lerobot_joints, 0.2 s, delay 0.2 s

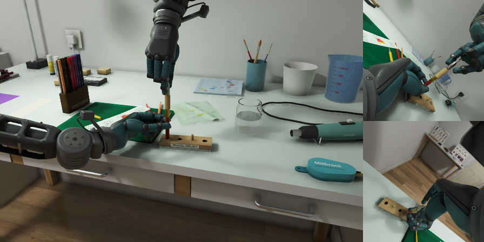R joints 90 27 -108 77 119 -97 -139, 491 -146 156, 4 5 -100, -99 -9 -5, 11, tips 16 28 124, 15 65 125, 7 43 74, -10 40 66. L joints 27 16 -80 80 97 35 29, 485 -143 56, 29 -96 -3, -96 -29 1, 4, tips 16 -39 124, 22 -59 123, 5 -58 122, -10 -40 67. Torso joints 421. Base. Camera -123 -373 372, 86 27 -43, 29 -96 0
{"right_j1.pos": 90.4, "right_j2.pos": 26.7, "right_j3.pos": -107.7, "right_j4.pos": 77.0, "right_j5.pos": 119.3, "right_j6.pos": -96.9, "right_j7.pos": -139.1, "right_grip.pos": 12, "right_thumb_x.pos": 15.5, "right_thumb_y.pos": 28.1, "right_thumb_z.pos": 124.3, "right_index_x.pos": 15.2, "right_index_y.pos": 65.0, "right_index_z.pos": 125.4, "right_middle_x.pos": 6.6, "right_middle_y.pos": 43.4, "right_middle_z.pos": 74.2, "right_ring_x.pos": -9.8, "right_ring_y.pos": 40.1, "right_ring_z.pos": 65.6, "left_j1.pos": 27.5, "left_j2.pos": 16.3, "left_j3.pos": -79.9, "left_j4.pos": 80.0, "left_j5.pos": 97.4, "left_j6.pos": 35.0, "left_j7.pos": 28.8, "left_grip.pos": 4, "left_thumb_x.pos": 16.5, "left_thumb_y.pos": -39.0, "left_thumb_z.pos": 124.3, "left_index_x.pos": 21.7, "left_index_y.pos": -58.7, "left_index_z.pos": 122.9, "left_middle_x.pos": 4.6, "left_middle_y.pos": -57.8, "left_middle_z.pos": 121.8, "left_ring_x.pos": -10.1, "left_ring_y.pos": -40.2, "left_ring_z.pos": 66.5, "t1.pos": 420.9, "forward.pos": 0.0, "left.pos": 0.0, "turn_left.pos": 0.0}

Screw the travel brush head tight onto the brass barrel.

{"right_j1.pos": 93.2, "right_j2.pos": 21.8, "right_j3.pos": -111.6, "right_j4.pos": 81.3, "right_j5.pos": 106.3, "right_j6.pos": -103.0, "right_j7.pos": -166.3, "right_grip.pos": 11, "right_thumb_x.pos": 15.6, "right_thumb_y.pos": 28.1, "right_thumb_z.pos": 124.0, "right_index_x.pos": 15.1, "right_index_y.pos": 64.9, "right_index_z.pos": 125.4, "right_middle_x.pos": 6.5, "right_middle_y.pos": 43.4, "right_middle_z.pos": 73.9, "right_ring_x.pos": -9.9, "right_ring_y.pos": 40.1, "right_ring_z.pos": 65.4, "left_j1.pos": 27.4, "left_j2.pos": 16.3, "left_j3.pos": -79.8, "left_j4.pos": 80.1, "left_j5.pos": 97.5, "left_j6.pos": 34.9, "left_j7.pos": 28.7, "left_grip.pos": 0, "left_thumb_x.pos": 18.3, "left_thumb_y.pos": -59.3, "left_thumb_z.pos": 116.1, "left_index_x.pos": 20.9, "left_index_y.pos": -48.8, "left_index_z.pos": 119.0, "left_middle_x.pos": 4.8, "left_middle_y.pos": -49.7, "left_middle_z.pos": 117.9, "left_ring_x.pos": -10.1, "left_ring_y.pos": -40.4, "left_ring_z.pos": 66.0, "t1.pos": 420.8, "forward.pos": 0.0, "left.pos": -0.1, "turn_left.pos": 0.0}
